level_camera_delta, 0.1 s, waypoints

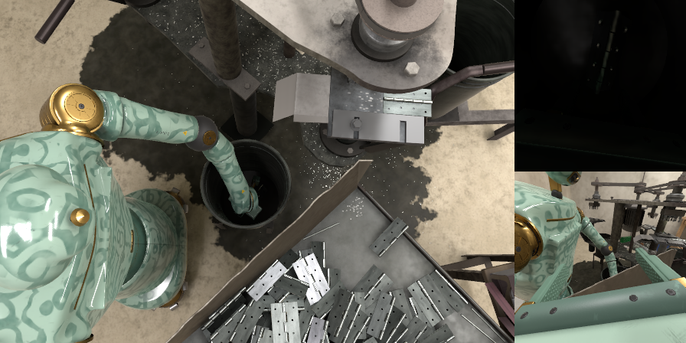R -149 706 -231, -13 6 99, 95 -29 14, 110. L -59 1373 174, -2 100 3, 78 3 -62, 62. Camera 1743, -1 98 22, 100 1 0

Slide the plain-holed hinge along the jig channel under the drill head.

R500500500499500500500 L506445507500500500500
